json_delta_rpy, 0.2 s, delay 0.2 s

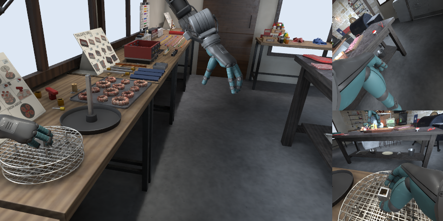R 236 -439 958, -30 53 -79, 87 50 0, 43, tips 15 18 124, 23 76 125, 6 76 125, -10 40 66. L 562 45 1102, 0 0 -100, -100 0 0, 96, tips 15 12 123, 21 -106 124, 4 -106 125, -13 -107 122. Base. Camera 938 -694 1368, -58 70 -42, 76 65 5

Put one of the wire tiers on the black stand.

{"right": {"position": {"x": -0.8, "y": 0.5, "z": -0.8}, "grip": 0.46}}
